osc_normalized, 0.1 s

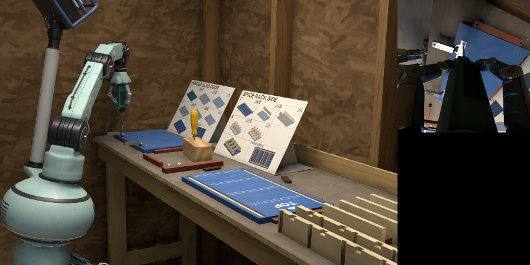R 354 502 177, 2 -2 -100, 98 -17 2, 39, tips 0 -24 145, 23 15 145, -28 14 146. Base. Camera -548 -1992 548, 46 87 -19, 88 -47 0

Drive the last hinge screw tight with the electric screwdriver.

[0.001, 0.002, -0.020, 0.006, -0.003, -0.005, 0.66, 0.000, 0.000, 0.000, 0.000, 0.000, 0.000, 0.000, 0.000, 0.000, 0.000, 0.000, 0.000]
